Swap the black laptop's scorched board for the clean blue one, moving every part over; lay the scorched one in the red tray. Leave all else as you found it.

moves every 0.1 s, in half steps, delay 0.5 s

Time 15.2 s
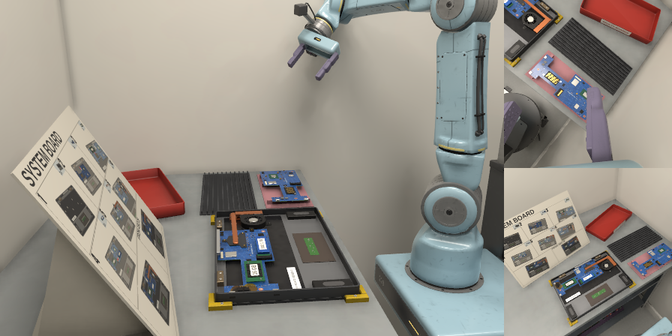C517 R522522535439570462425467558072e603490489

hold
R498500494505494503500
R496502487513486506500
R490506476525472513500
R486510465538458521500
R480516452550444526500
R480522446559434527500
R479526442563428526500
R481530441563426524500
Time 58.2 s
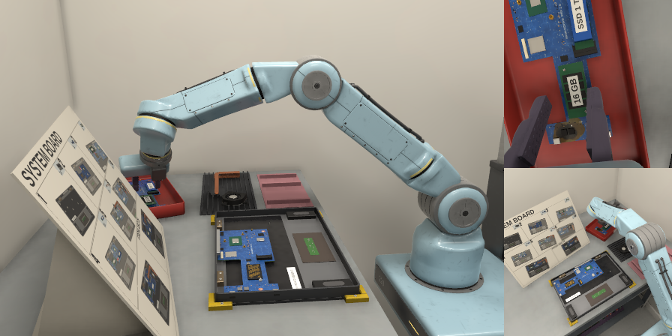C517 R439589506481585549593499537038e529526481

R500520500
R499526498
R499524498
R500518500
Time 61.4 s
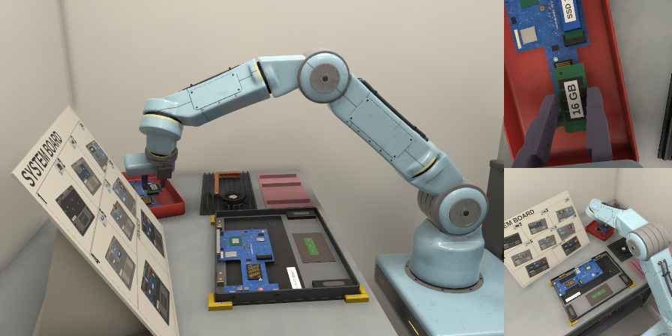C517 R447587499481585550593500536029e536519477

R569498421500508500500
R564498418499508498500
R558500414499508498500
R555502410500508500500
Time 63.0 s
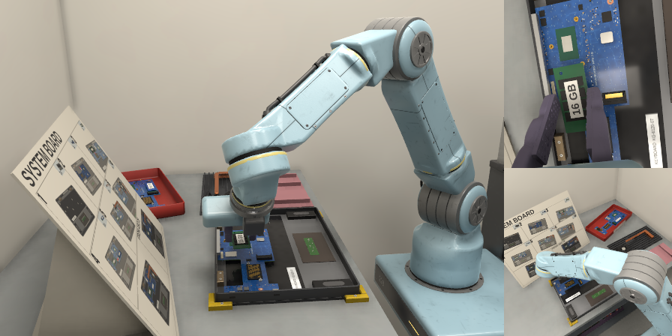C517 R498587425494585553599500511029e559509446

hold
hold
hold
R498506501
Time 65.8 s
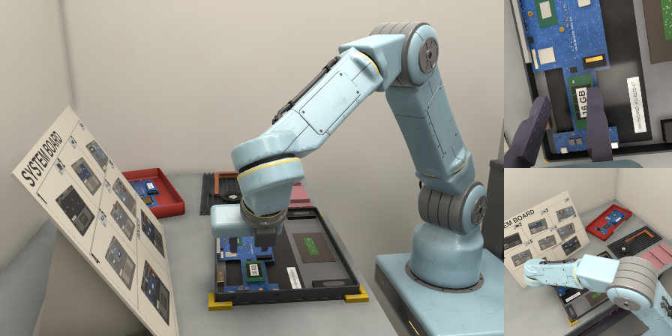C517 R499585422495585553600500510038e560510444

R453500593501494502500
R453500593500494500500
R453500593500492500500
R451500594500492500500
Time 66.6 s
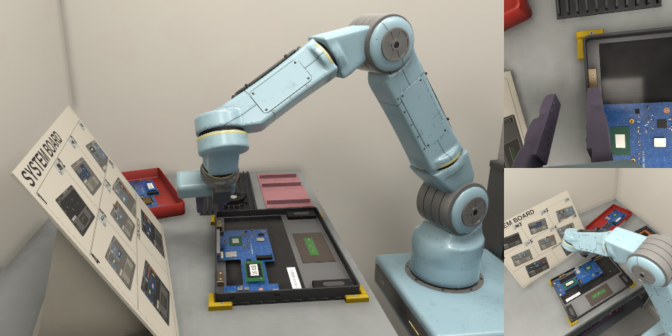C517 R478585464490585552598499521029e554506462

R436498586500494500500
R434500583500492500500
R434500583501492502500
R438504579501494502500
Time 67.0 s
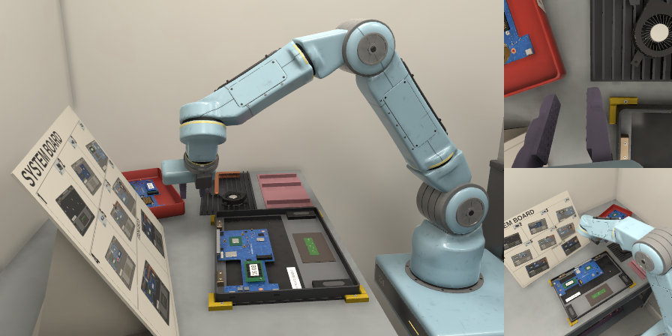C517 R467585484486585551596499527029e549509470

R442508574500494500500
R447512568500494500500
R452514560501494502500
R466512543
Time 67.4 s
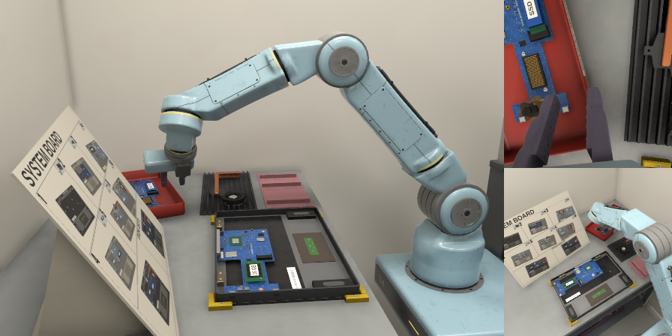C517 R453585503484585550595499532029e539515478

R478510528500498500500
hold
R497500503
hold
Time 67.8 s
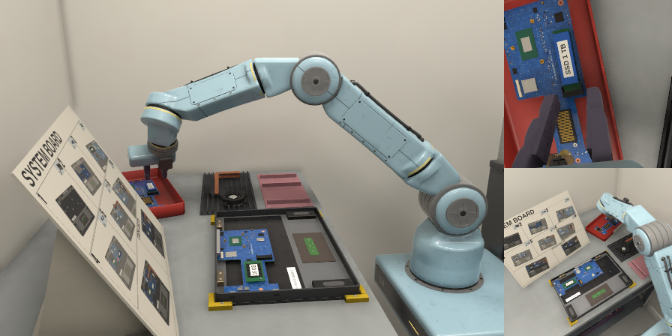C517 R440587520482585550593499536029e529525487

hold
R502512499500502500500
R504522501500504500500
R503526501500504500500
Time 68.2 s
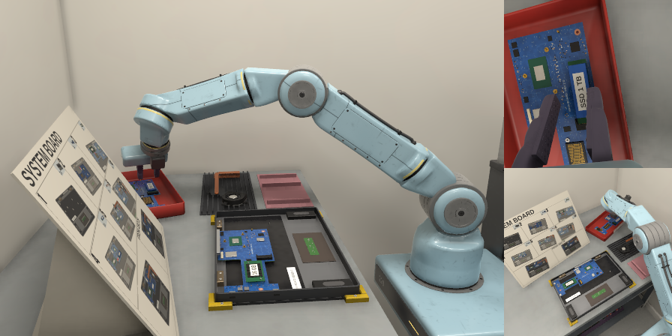C517 R435589527481585549593499538029e525531491

R500522500
R500520500
R500516500
R497508499
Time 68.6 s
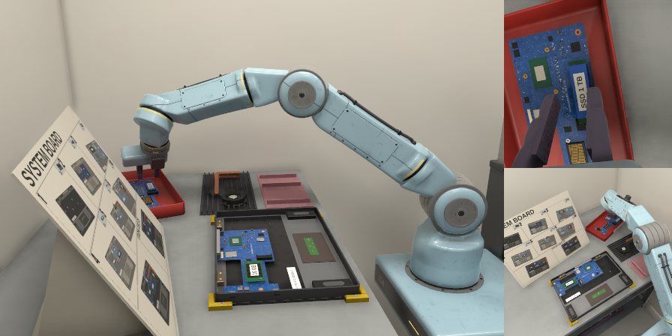C517 R435590527481585549593499537029e525531491

hold
R497500499
R498500501500500500485
hold
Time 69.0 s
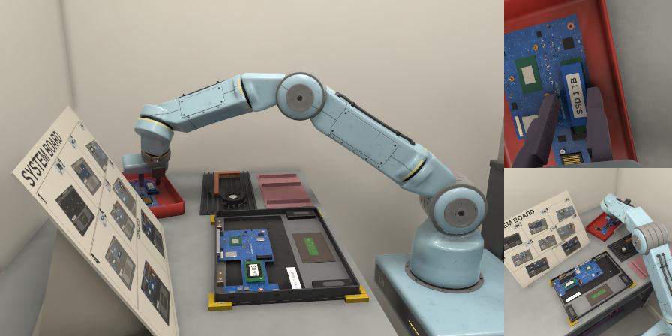C517 R435595527482585550594499535029e524532491

hold
hold
hold
R498500507
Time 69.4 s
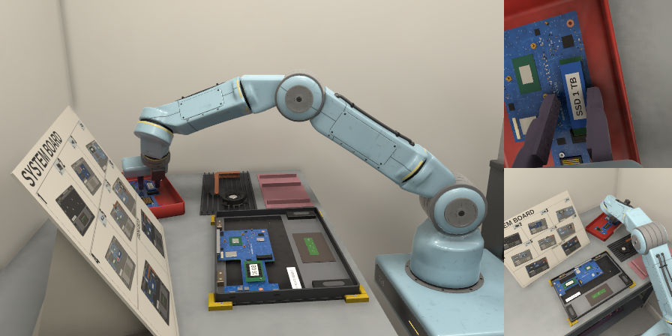C517 R435596527482585550594499535029e523533491

R496500514500500500490
R494498519
R493494517
R494478515
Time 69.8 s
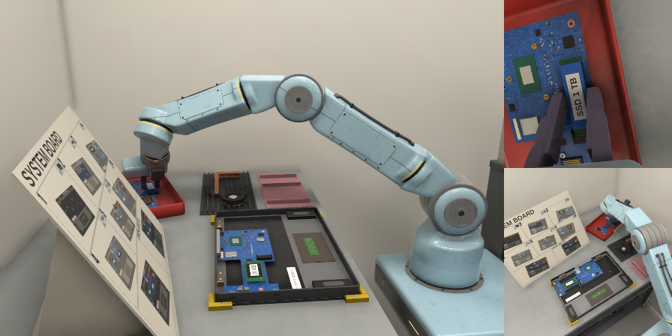C517 R434596527482585550594499535021e523533491

R497464509
R499462504
R500470500
R500484500
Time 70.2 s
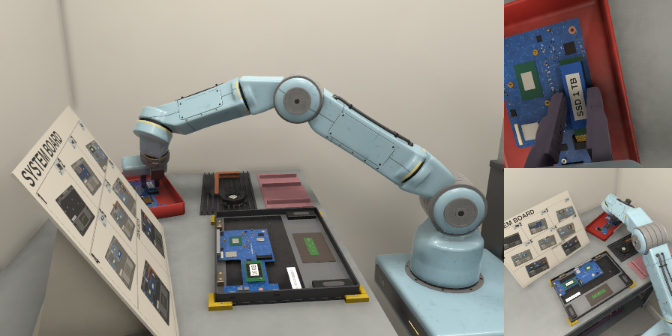C517 R434596529482585550594499535021e523534492

R500494500
hold
hold
R507500489500502500500
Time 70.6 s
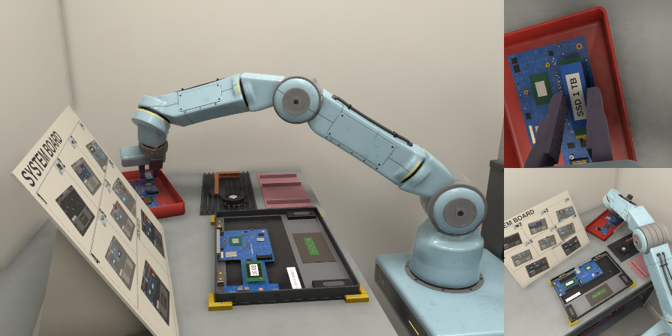C517 R433589532482585550594499535021e523534493

R517498475
R534494455500504500500
R550492440500506500500
R561492423500506500500
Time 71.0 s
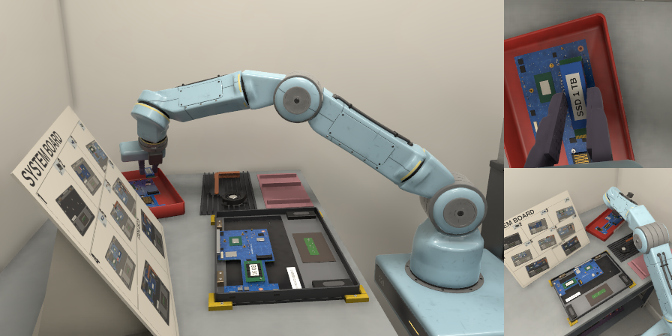C517 R433588532482585550594499535021e523534493

R566492417500508500500
R567494417499508498500
R566496417499508498500
R566498417500508500500
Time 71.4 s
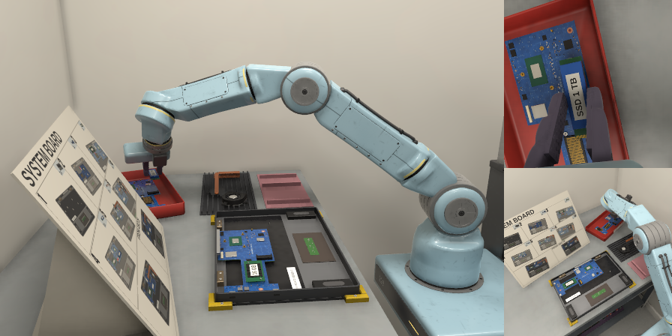C517 R440587523483585550595500532021e529526488

R565500416500508500500
R566502417499508498500
R566504417499508498500
R565504416500508500500
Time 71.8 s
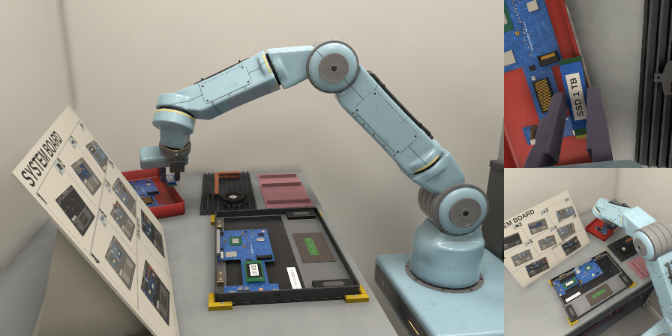C517 R453585507486585551596499528021e537517480

R567502415500508500500
R566504417499508498500
R566504417499508498500
R565504416500508500500
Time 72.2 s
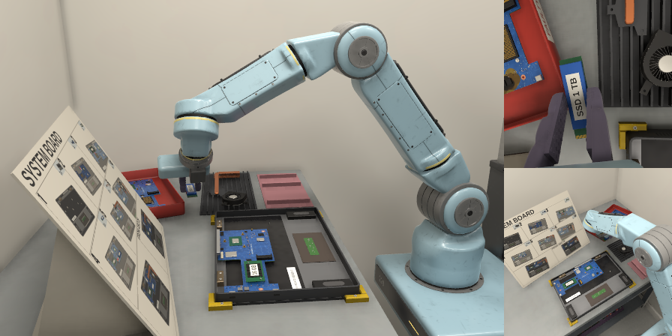C517 R467585489489585552597499522021e547510472

R566504417500508500500
R566504417500508500500
R562504421499508498500
R553510432499506498500
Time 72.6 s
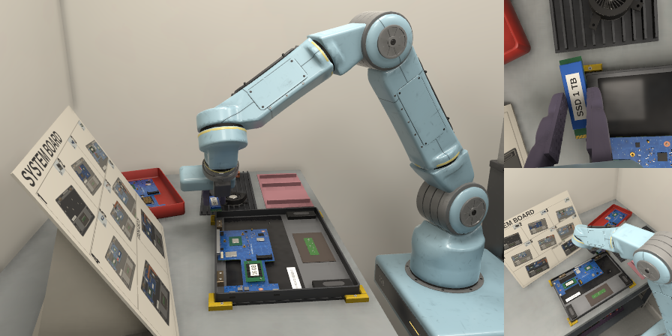C517 R482586470492585552599500517021e556505465

R540516449500504500500
R524522469500504500500
R509524489
R501516497
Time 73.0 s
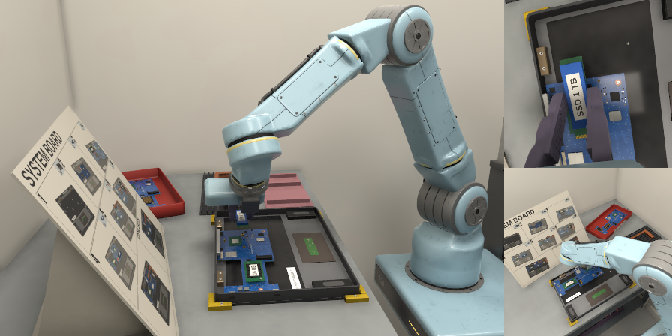C517 R496587451494585553599500511021e562503459

hold
hold
hold
R501504497
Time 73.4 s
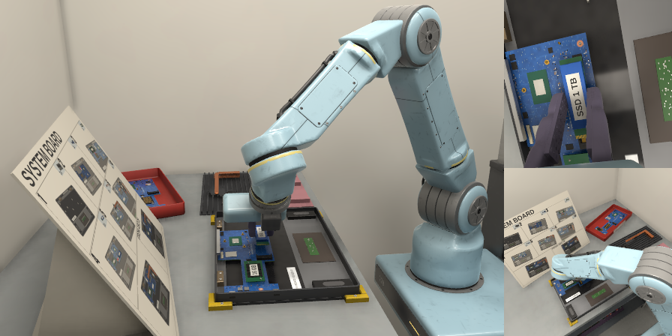C517 R504591442496585553600500507021e564503454

R501510496500502500500
R502510493
R501506491
R501504491
R499502492
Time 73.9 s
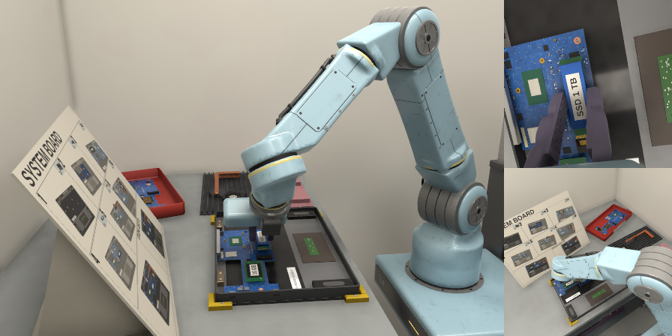C517 R504592442497585553600500507021e563504454

R501500491
R501502491
R500502494
R501500496
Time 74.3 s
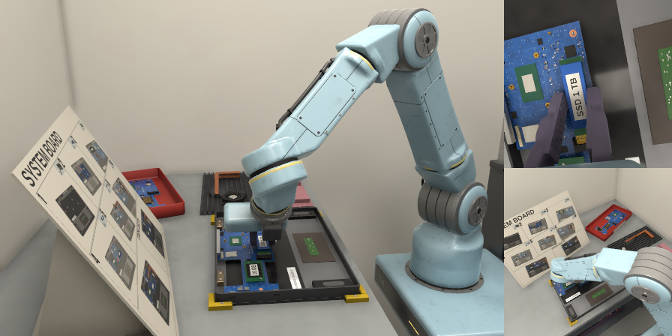C517 R504594440497585553600500506021e563505453

hold
hold
hold
R500502500500500500510
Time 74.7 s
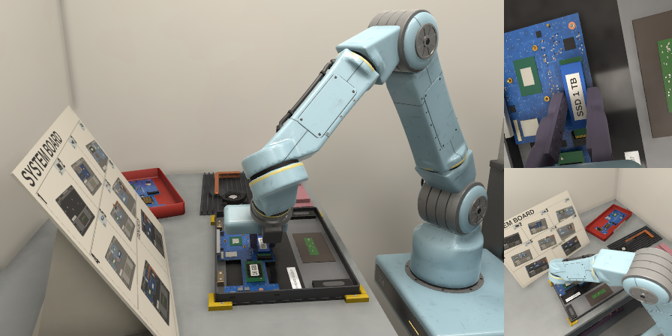C517 R504594438497585553600500506021e562505452

R499502498500500500507
R499500498
hold
hold
hold
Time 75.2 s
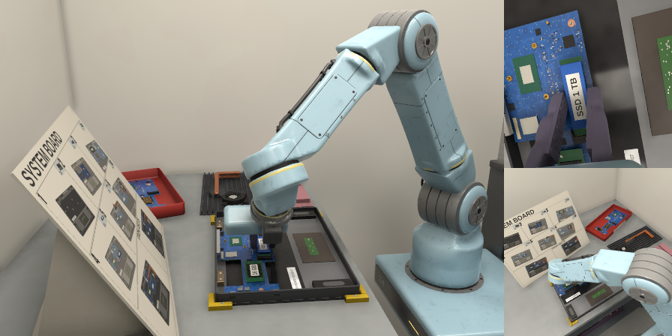C517 R504594438497585553600500506021e562505451

R503492501
R503482501
R501466504
R496456514
R486464547
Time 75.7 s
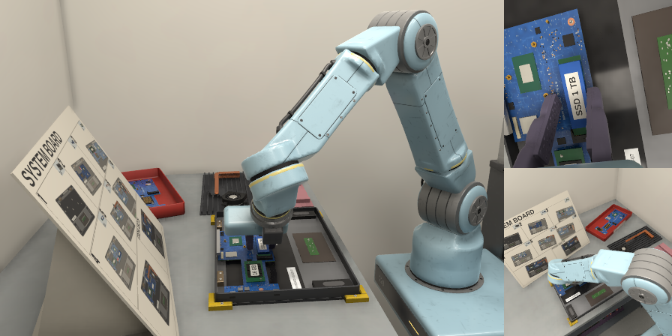C517 R504594438497585553600500506028e562505451

R476484580500500500490
R470496596
R471500598
R471502598
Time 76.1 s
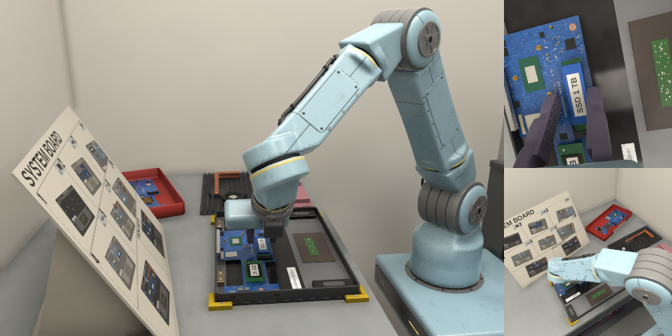C517 R505588438497585553600500506028e565503454

R471500598
R470498596
R469500599
R469500599
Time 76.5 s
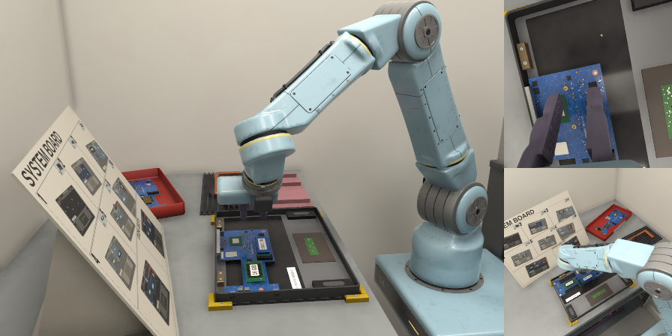C517 R500585453497585553600500506020e566501460

R471500598
R471500598
R471500598500498500500
R469500599
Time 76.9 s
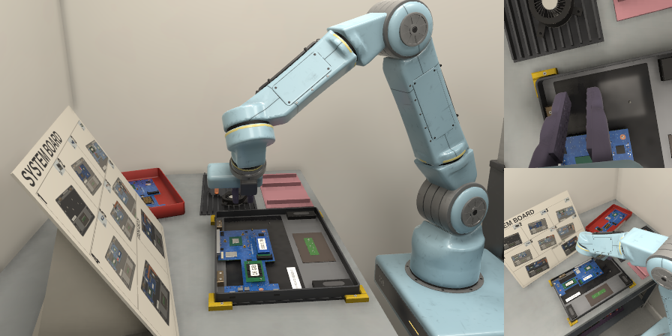C517 R494585475497585553600499506018e564500467

R471500598
R472502593
R472504589
R474508580
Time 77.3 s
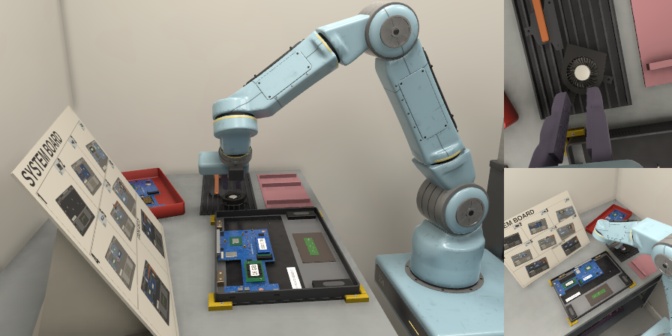C517 R487585496497585553600499506018e560501474

R479510570
R485508549
R491506530
R496502514
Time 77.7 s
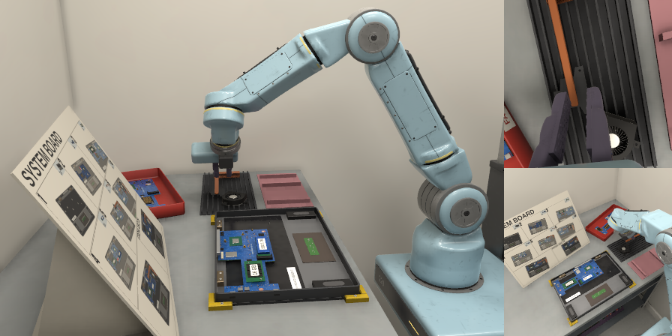C517 R481585518497585553600499507018e555504481

R499500504
hold
hold
R499510498
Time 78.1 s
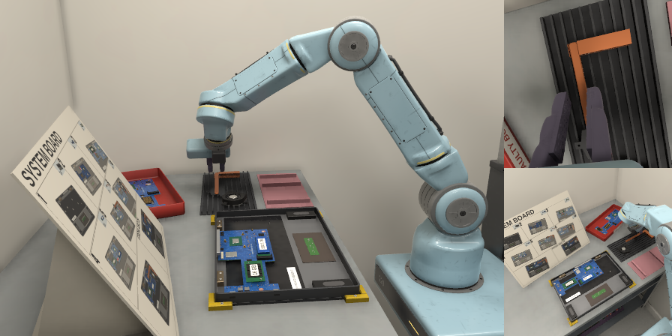C517 R476587533497585553600499507018e549507488

R499522498
R500526500
R500524500
R500518500
R500514500
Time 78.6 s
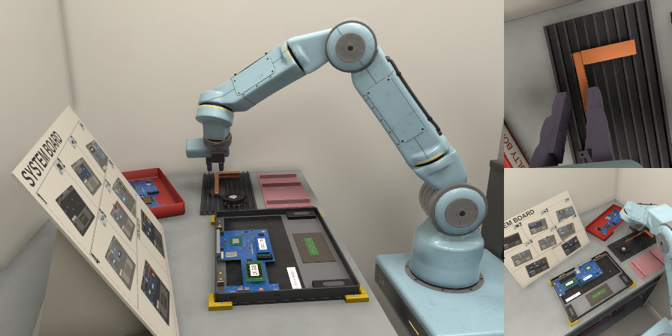C517 R475588535497585553600499507018e548508488

R498508501
R496504499
hold
hold
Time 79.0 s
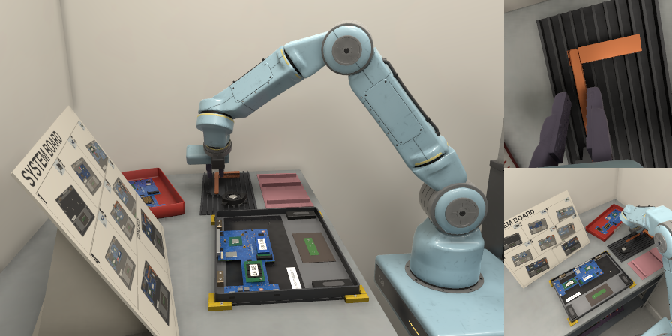C517 R475592535497585553600499507018e547509488

R500500500500498500482
hold
hold
hold
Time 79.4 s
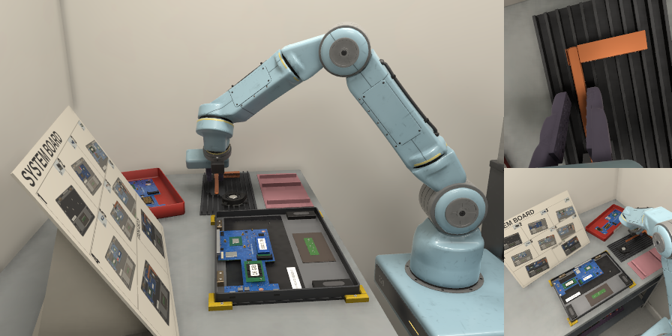C517 R475594535497585553600499507018e546510489

hold
R500494500
R500488500
R500480500
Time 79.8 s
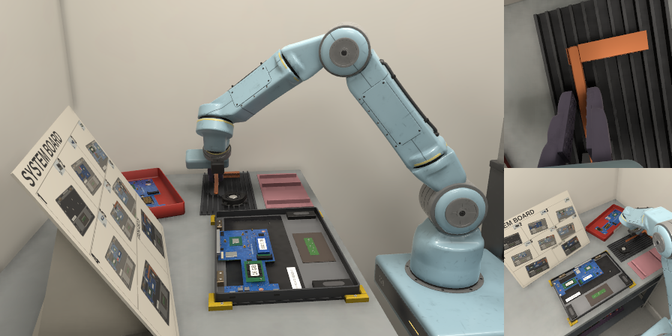C517 R475594535496585553600499508010e546510489

R500474500
R500472500
R500474500
R500486500
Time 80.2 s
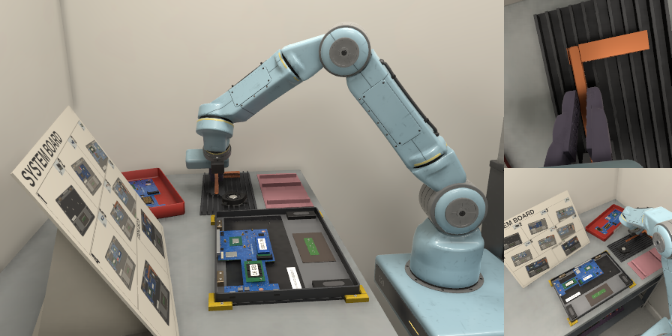C517 R475594535496585553600499508009e546510489

hold
hold
R503498489
R505498475
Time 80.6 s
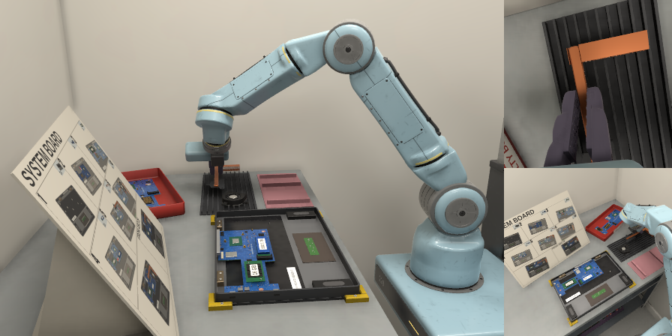C517 R475589535496585553600499508009e548508489

R510496453
R514494434
R517492417498500501500
R519496410
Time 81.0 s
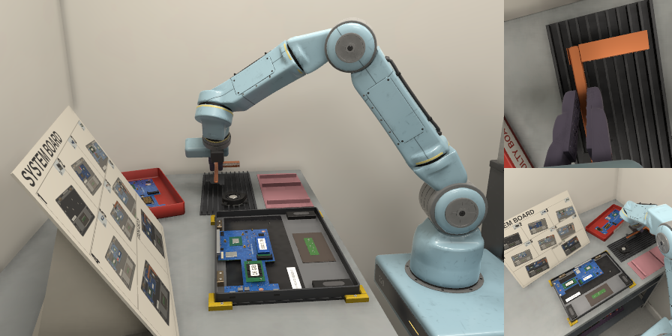C517 R475587535496585553600499508009e549508488

R520496407497500499500
R519498403
R519500403
R519502403498500501500
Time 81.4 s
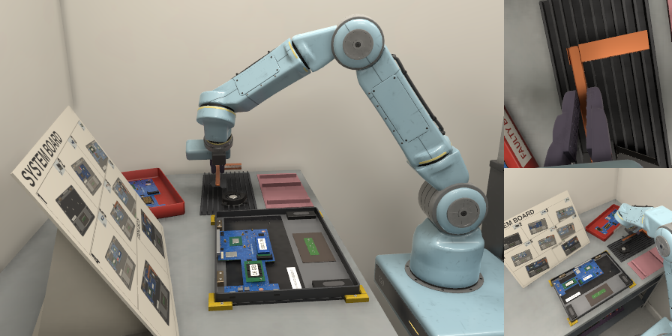C517 R477586523496585553600500508009e553505483

R517504406
R517504406497500499500
R517504406
R517504410497500499500
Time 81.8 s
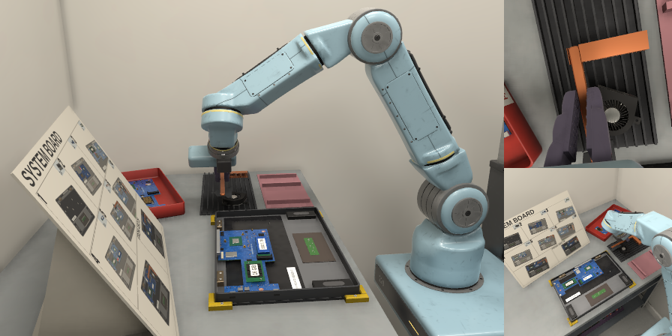C517 R481585505496586551600500508009e556503477

R516506421
R514510439498498501500
R507518464
R501522485
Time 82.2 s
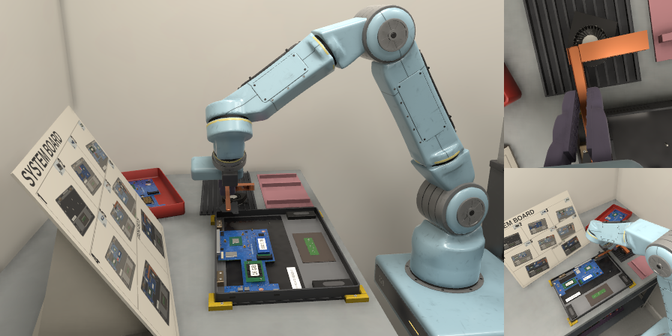C517 R485586481496586550600500509009e559503468

R499514498
hold
hold
hold
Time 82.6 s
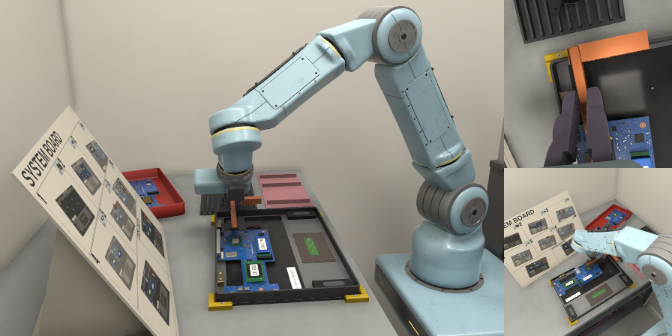C517 R488587466496587549600500509009e560503464

R501504502
R501510502
R501514502
R501512502
